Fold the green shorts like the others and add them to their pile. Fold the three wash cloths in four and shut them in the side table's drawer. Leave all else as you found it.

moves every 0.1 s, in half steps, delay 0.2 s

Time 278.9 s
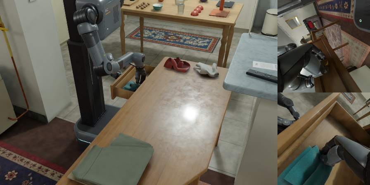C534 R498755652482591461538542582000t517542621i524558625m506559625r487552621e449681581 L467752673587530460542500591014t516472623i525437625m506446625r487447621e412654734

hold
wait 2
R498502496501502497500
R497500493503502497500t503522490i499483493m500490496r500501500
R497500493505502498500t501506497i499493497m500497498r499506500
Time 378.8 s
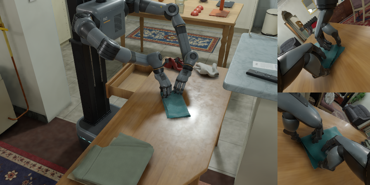C534 R540722578496599513552513416036t517520623i526573625m506573625r485573621e465632541 L561724585483597485537520591036t517479624i526427624m506427624r485427621e555632679

R501502513
R501502513
R501502513 L501502502
Lt500498500i500501500m500501500r500504500
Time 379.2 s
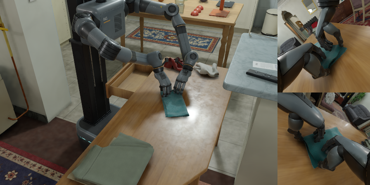C534 R540722580496599513552514416036t517520623i526573624m506573624r485573621e466633541 L561724585483597485537520591036t517480623i526427624m506427624r485427621e555632679

Lt501491499i500504499m500503499r500505500
Ri500499500 Lt501486498i499507499m500504499
Rm500501501 Li499507499m500504499r500503500
Lt500495500i500504500r500503500
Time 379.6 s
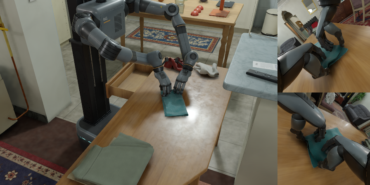C534 R540722581496599514552514416036t517520623i526573624m506573624r485573621e467633542 L561724585483597485537520591030t517476622i526429624m506429624r485431621e555632679

Lm500502500r500503500
Lt500503502i500500501r500504500
Lm500502501
Lt500503501r500503500
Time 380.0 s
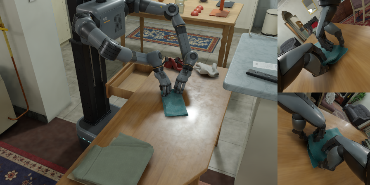C534 R540722581496599514552514416036t517520623i526573624m506573625r485573621e467633542 L561724585483597485537521591019t517468622i525434624m506432623r486434621e555632679

Lt500501500m500502500r500503500
Ri500499500 Li500501500m500502500
R499502503t500498500i500502501m500504500r500503500 Lt500501500r500501500
R500504504500502500500i500503501 L500502500498500501500t500503500i500498500m500499500r500496500
R499504507501504502500t500495500i500505500m500507500r500505500 L499502498496500502500t500504500i500497500m500498500r499493500
R499502507i500505500 L498504496495500502500i500496500m500497500r499493500
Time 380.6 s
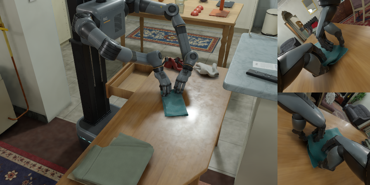C534 R540722581496599514552514416037t517520623i526573625m506573625r485574621e467633542 L561724585483597485537521591020t517471623i525435624m506434624r486439621e555632679

R499504507t500495500i501506500m500507501r500504500 L498506496495500502500t500500501i500500501m500500501r500497500
R498504505i501506500m500507501r500503500 L498506496496500502500t500496500i500502500m500501500r500504500
R498504505t500495500i501507500m500508501r500504500 L498508496496500502500t501486497i499508498m500504499
R498506505500500500500i501506500m500507500 L498506496495500502500t502475492i499514495m500508497r501506500
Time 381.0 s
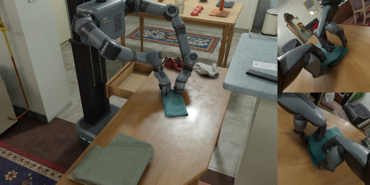C534 R539722582496599514551514415047t517516623i526579625m506579624r485578621e467634542 L561724584481597482537524590026t517475623i525431625m506432624r486432621e555634679

R498506505t500495500i501507500m500508500r500504500 L498504496493500503500t503470488i499517494m500509497
R498504505i501507499m500507500r500504500 L499502498493500503500m500508497
R498506505497500499500m500506500 L499504498493500503500i499513496m500507498r500502500
R499508503493500494500 L500504496491500504500t501488495i499510497m500505499r500502500
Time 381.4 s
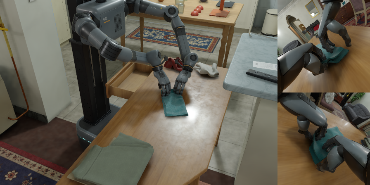C534 R538722584496599514551514415059t516510623i527585625m506586624r484583621e467634542 L560725583480595478536528589003t518458619i525440623m506438623r486438621e554637680

R498508501489500490500i500501500 L500506496489500505500t500494499i499507499m500503500r500503500
R499508503486500489500m500501500 L499506498489500505500t500495499m500504500r500503500
R499508503486500489500i500499501m500500501 L499504498487500506500t501491497i499509498m500505499
R499508503486500489500i500498500 L499504498485500506500t501486495i499512496m500507498r500502500
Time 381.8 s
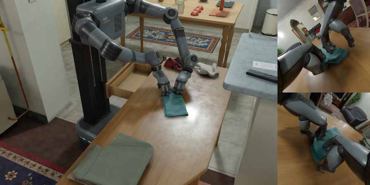C534 R538723584502600507551505414064t516509623i527589624m506589624r484585621e468636543 L560725582477593471535535587003t518459620i525439624m506438624r486441621e553641682

R499508503486500489500i500498500m500499501 L499506498487500506500t502483493i499513495m500507497r500502500
R499508503486500489500i500497500m500499500 Lt502480491i499515494m500508497
R499506503492500491500m500498500 Lt503477489i499517493m500509496
R501504502496500495500 Lr500501500
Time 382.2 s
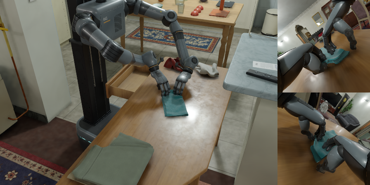C534 R538724584510599497551492414063t516509623i527587624m506588625r484586621e469638545 L559725581474589463534544583002t518458621i525440624m506440624r487444621e552645683

Rm500498500 Li499518493m500510496
R500506500 Lr500501500
Rt501499500m500498500 Lt503477489
Li498519493r500501500
Rm500498500 Lt503477488
R503506501 Lt503476488i498520492m500511496r500501500
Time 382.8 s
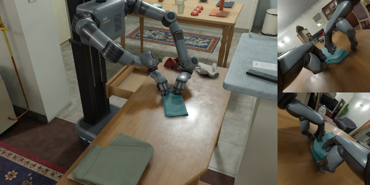C534 R538724584513599494551488415061t516508623i527585625m506585625r484586621e469639545 L559725581474589463534545583001t518458621i525440625m506440625r487446621e552645683

Lr500501500
R501506502t501500501 Lr500501500
R503506503499506498500 Lm500511495r500501500
R506506504497516499500
R509506505497522499500t501503500i500498500r500495500
R511506504497526499500t502510499i500495500m500497499r501494500
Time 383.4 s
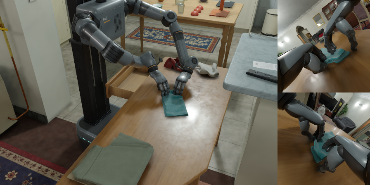C534 R538724584514599494548488413061t516508624i527585625m506585625r484586621e469639546 L559725581474589463534545583001t518458621i525440625m506441625r487447621e552645683

R512506503497528499500t502518498i499490499m500495499
R513504501496528500500t503529495i499484499m500491499r500496500
R512502497496522500500t503532492i498481497m500487498r500495500
R505502498496510500500t502521495m500488499r501492500 Li498520492
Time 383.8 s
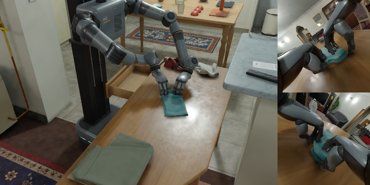C534 R540724585512599490529487405038t517524622i526576624m506581624r484580621e473645552 L559725581474589463534545583001t518458621i525440625m506441625r487447621e552645683

R503504497t500505500i499493499m500490500r501490500
R502506495497500499500t499494503r501490500
R502506495497500497500t499493503i500499501 Lt503475487r500501500
R503506497496500500500t499489503i500504501m500501500r500500501
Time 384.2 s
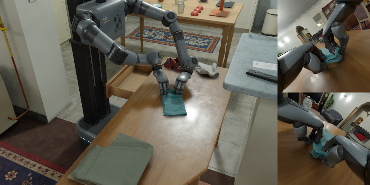C534 R541724584512598487524485404009t519541619i525564623m506570623r485571621e474646553 L559725581474589463534545583001t518458621i525440625m506441625r487447621e552645683

R503504497496500500500t499486503i501507502m500503501r500504500
R504504494496500500500t499486502i501508501m500504501r500505500
R504504494496498500500t499492501i500504501m500501501r500501500
R500506496496496500500t499494502m500500502
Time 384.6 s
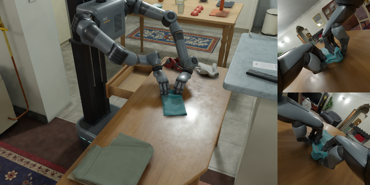C534 R541724583513598484524481405022t517530622i525567624m506569624r485569621e474646554 L559725581474589463534545583001t518458621i525440625m506441625r487448621e552645683

R500506496495494498500t500497502m500500501r500496500 Lm500511495
R500508496493494499500t500510498i500494499m500498499r500496500
R499508494493494499500t502524493i499487497m500494498r500495500
R500508491491494500500t503533487i499482494m500491496
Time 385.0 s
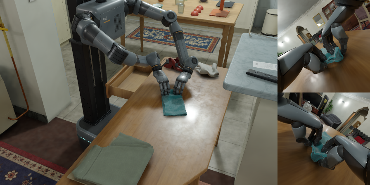C534 R541724582515597481527478406027t518526624i526570625m506569625r486568621e474645553 L559725581474589463534545583001t518458621i525440625m506441625r487448621e552645683

R502502495490492498500i499486495m500492497r500497500
R501500497489492496500t502517492i499488496m500493498r500497500
R501504497487494495500
R503506497485494496500t502516493i499487496m500493499r500498500
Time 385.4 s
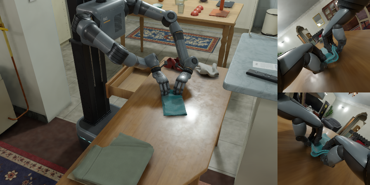C534 R541724580518595475532470410002t519544619i525562623m506564622r486563621e475645553 L559725581474589463534545583001t518458621i525440625m506441625r487448621e552645683

R503508497484492494500t502517492i499486495m500492498r500498500
R503506497482492493500t502518492i499485495r500498500
R503508497482496495500m500492498r500498500
hold
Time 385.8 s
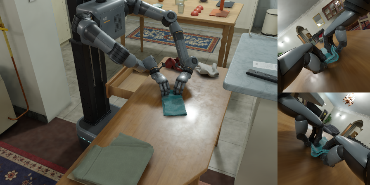C534 R542725579523591466534460415001t519544619i525562623m506563623r486561621e476646555 L559725581474589463534545583001t518458621i525440625m506441625r487448621e552645683

R501506497497500499500t502519491i499484494m500491497r500498500
R501506497i499483494
hold
R502506499m500491497
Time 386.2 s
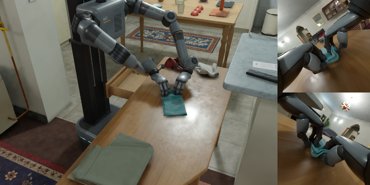C534 R542725578525588461534454418001t519545620i525562624m506562624r486558621e477647557 L559725581474589463534545583001t518458621i525440625m506441625r487448621e552645683

Rt502520490r500499500
Ri499483494
Rm500490497
Ri499482493r500499500
hold
R502502499t502521490m500490496 L503502501
R502490499r500499500e497482497 L503488501e498484496
R503472501e497464497 L501470502e498466496
R501456502t502521489r500499500e496454495 L501454502t502480491i499517493m500509496e501452497
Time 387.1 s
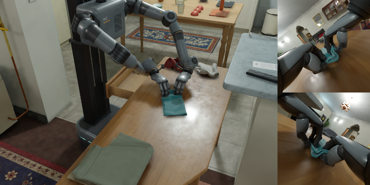C534 R542725578525588461534454418001t519544620i525561624m506562624r487557621e477647557 L559725581474589463534545583001t518458621i525440625m506441625r487448621e552645683

R499448503i498481493e497452493 L499448503t501487496i499512496m500507498e503450501
R501450502e497452493 L501450502t500491497i499510497m500506498e503452501
R503458501e498456495 L500458500e501456497
R503472501t502522489e497464499 L500472500t500489496i499511496m500507497r500501500e497466493
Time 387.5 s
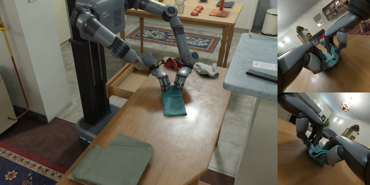C534 R542714578525589461534454418001t519544620i525561624m506562625r487556621e476636557 L559713581474589463534544583002t518459622i525440625m506441625r487448621e553633684

R501488502m500489496r500499500e498478501 L501486502e497482493
L501498502
hold
Ri498481492 Lt501488496
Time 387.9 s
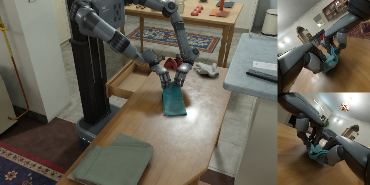C534 R542710578525589461534454418001t519544620i525561625m506561625r487556621e477631557 L559709581474589463534544583002t518460622i525441625m506442625r487449621e552629683

Rt502523488m500489495
hold
R501498502500498500500 L501498502
R499492498503494501500 L501490502502496499500
R498484496503490503500 L499478503504490498500
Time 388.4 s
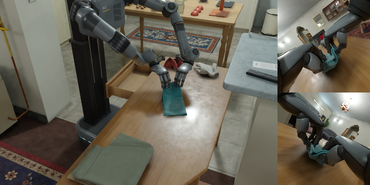C534 R542710578525589461534454418000t519544620i525561625m506561625r487555621e477631557 L559710581474589463534544583001t518460623i525441625m506442625r487449621e552629683

R498474495504484505500 L497464503507486497500
R496468495506478508500 L493454505509484496500
R495460493508474509500 L492448508510480493500t501485494i499512496m500507497
R496458495508472509500e474434455 L489446509510478493500t502482492i499514495m500508496
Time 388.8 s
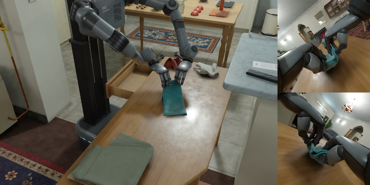C534 R542706577526590466543457421000t519544620i525561625m506561625r487555621e474624551 L559704582478591465528540587002t517460623i525441625m506442625r487449621e555622689

R495456498508472509500 L490444511511478495500t503479490i499516494m500509496
R496454500508472509500 L488446512511478495500t503475488i499517493m500510495
R495454498508472509500 L488448512513476494500t504473487i498519492m500511495
R494454501510472509500 L486450513513476494500t504471486
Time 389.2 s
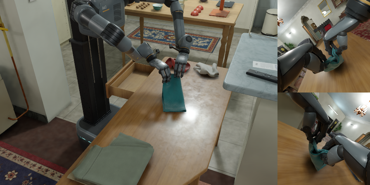C534 R540696577526594477562466429000t519544621i525561625m506561625r487555621e468611542 L557692583488595470514532594001t517460622i524442625m506442625r487449621e556610697

R492454501510472509500e454436470 L486450517507476497500
R493452503508470508500t502523488e451440473 L483450521504476500500t505471485i498520491m500512494r500501500
R492452508505470507500e447448473 L482450523503474503500
R491452508506470504500e445454478 L483452525504474505500
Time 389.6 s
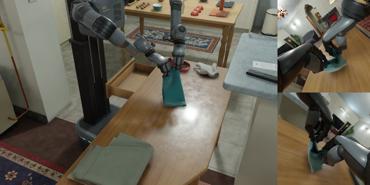C534 R539687577524596487576473440000t519544621i525561625m506560625r487555621e461602537 L555682586495597475500525597000t516459622i524442625m506442625r487449621e556602700

R490450511505468502500 L479454527503474503500
R487450515505468502500 L476456530503474503500
R484450518505470502500 L473456534502474504500
R484450522503470503500 L474458535502474504500
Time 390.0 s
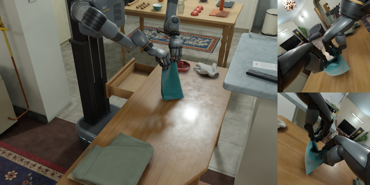C534 R536675579523597497590478461000t520544621i525561624m506560624r487555621e448590532 L550671591498597477478522595000t516459622i524443625m506442625r487450621e553592709

R485452522503472503500 L474462535503476503500
R487458521503474503500e455466498 L475466533503478503500
R488468518503480503500e465472500 L479474527503482503500
R491476515503486501500e471480499 L486480519501488502500
